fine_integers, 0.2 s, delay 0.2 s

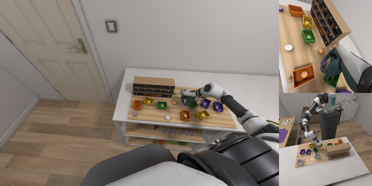R 371 -479 77, -14 4 -99, 96 27 -12, 11, tips 15 28 124, 16 65 125, 7 44 66, -10 41 59, -21 40 54. Base. Camera 62 -30 745, 59 -19 -78, -31 -95 0
37111,-47875,7744,-18258,-23900,790,1124,1509,2798,12426,1556,6488,12489,684,4356,6634,-955,4117,5921,-2126,4029,5363,0,0,0

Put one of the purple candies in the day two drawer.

35639,-59149,7735,-23121,-20062,645,0,1559,3281,12333,1610,6012,12384,678,4357,6625,-964,4131,5899,-2116,4003,5408,-1,-10,1
